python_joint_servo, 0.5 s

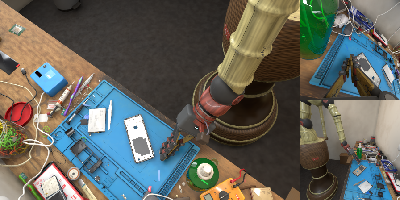R joints -48 18 70 80 -156 34 -53, 491 419 791, 63 36 -69, 78 -36 52, 2. Torso joints 266. Camera 487 560 1475, 5 -44 -90, -99 10 -10
arm.servo_j([-0.838, 0.307, 1.216, 1.394, -2.726, 0.599, -0.925])
arm.gripper.move(0.002)
torso.move(0.266)

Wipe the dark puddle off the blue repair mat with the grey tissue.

arm.servo_j([-0.853, 0.307, 1.214, 1.398, -2.710, 0.602, -0.926])
arm.gripper.move(0.005)
